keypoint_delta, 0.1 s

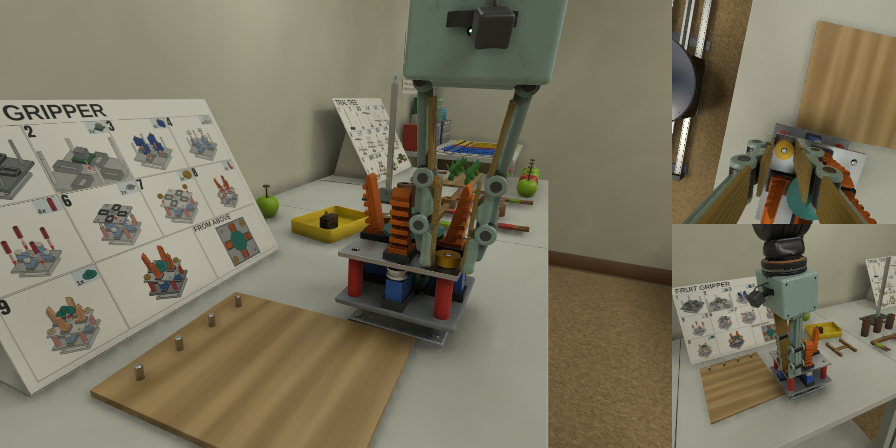R 124 150 396, -2 100 5, -93 -3 36, 30. Base. Camera 278, 1 31 95, 100 -2 0

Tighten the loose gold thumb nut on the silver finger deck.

R499500506505499501500501480 B500500500
